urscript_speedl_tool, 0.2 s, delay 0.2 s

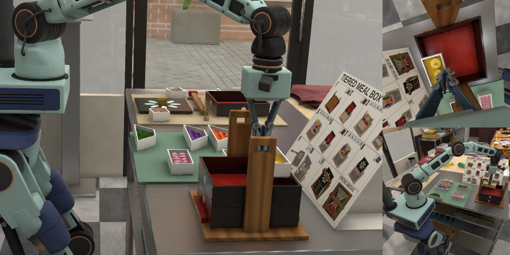R 174 434 1331, 0 100 0, -99 0 -14, 2. Base. Camera 578, 1 28 96, 100 -5 0

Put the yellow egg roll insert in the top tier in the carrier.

speedl(in_tool([0.000, 0.000, 0.049, 0.00, 0.00, 0.00]), a=5)
rq_move(255)
set_base([0.000, 0.000, 0.00])
